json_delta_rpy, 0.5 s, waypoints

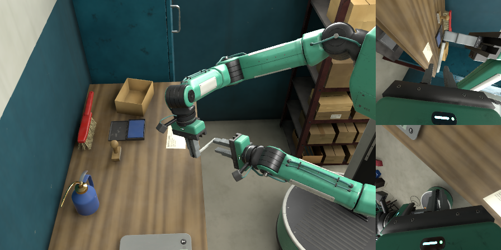R 607 -422 151, 6 36 -93, 5 -93 -36, 8. L 527 -389 148, 4 -94 -34, -5 -34 94, 27. Camera 1201 112 1069, -52 -49 -70, -68 73 -1

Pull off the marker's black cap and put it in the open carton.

{"right": {"position": {"x": 0.0, "y": -0.1, "z": 0.0}, "grip": 0.00}, "left": {"position": {"x": 1.2, "y": -29.2, "z": -7.3}, "rotation": {"roll": 0.0, "pitch": -0.1, "yaw": 0.0}}}
